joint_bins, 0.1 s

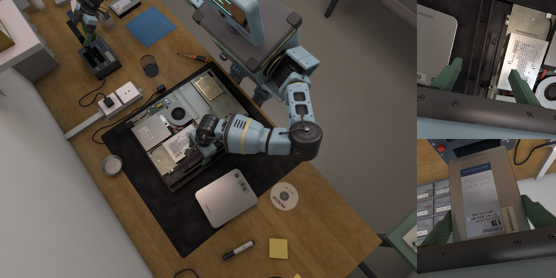R joints 92 87 -55 99 77 -60 -161, 548 -560 232, 70 -6 -72, 8 100 0, 108. L joints 148 45 -120 114 95 -67 59, 510 213 181, 29 -3 -96, -11 -99 0, 80. Torso joints 430. Base. Camera 652 479 1237, -19 -25 -95, -75 67 -3

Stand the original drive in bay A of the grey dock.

128 128 128 129 128 129 128 227 128 128 128 128 128 128 128 186 128 128 128 128
